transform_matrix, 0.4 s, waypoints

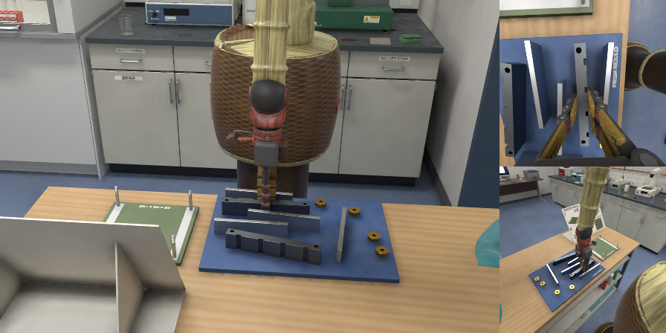R 110 -472 46, 0 0 -100, -22 98 0, 20. Base. Camera 407 -1542 749, -26 84 -48, 95 30 0
matrix: -0.976 -0.219 0.000 0.110 -0.219 0.976 -0.002 -0.472 0.000 -0.002 -1.000 0.046; gripper: 0.020
base: 0.000 0.000 0.000

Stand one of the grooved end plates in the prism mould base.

matrix: -0.987 -0.159 -0.002 0.098 -0.159 0.987 0.001 -0.477 0.002 0.001 -1.000 0.120; gripper: 0.000
